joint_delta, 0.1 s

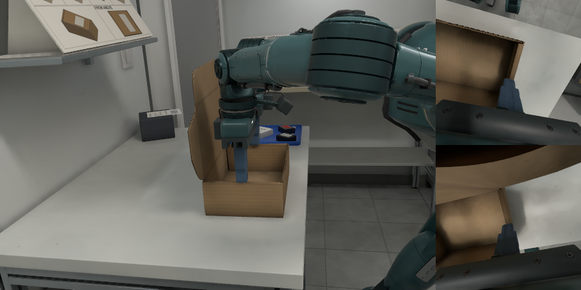R joints 96 21 -88 95 -85 93 -107, 447 -37 86, 2 1 -100, 2 -100 -1, 0. L joints 113 44 -110 106 -75 82 -121, 440 187 85, 1 -1 -100, -1 100 -1, 0. Torso joints 382. Base. Camera 298 901 387, 24 -92 -31, -97 -23 -8

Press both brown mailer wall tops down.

R495498494495501500496501 L494499497495501500496501 T498 B500500500
